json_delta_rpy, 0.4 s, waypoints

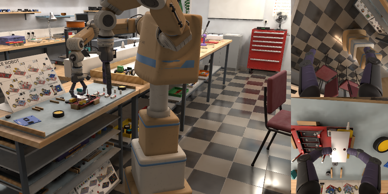R 411 -260 72, 0 2 -100, 65 76 2, 35, tips 0 -26 130, 0 26 131. L 304 312 299, 0 0 -100, 0 -100 0, 126, tips 0 75 146, 0 -74 147. Base. Camera 407 1311 588, -23 -92 -32, -97 24 2

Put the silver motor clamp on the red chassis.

{"right": {"position": {"x": -0.1, "y": -0.3, "z": -11.3}, "grip": 0.16, "thumb": {"thumb_x": 0.0, "thumb_y": 7.5, "thumb_z": -3.2}, "index": {"index_x": 0.0, "index_y": -11.3, "index_z": -4.5}}, "left": {"position": {"x": 0.1, "y": -0.1, "z": -0.1}, "rotation": {"roll": 0.0, "pitch": 0.1, "yaw": 0.0}}}
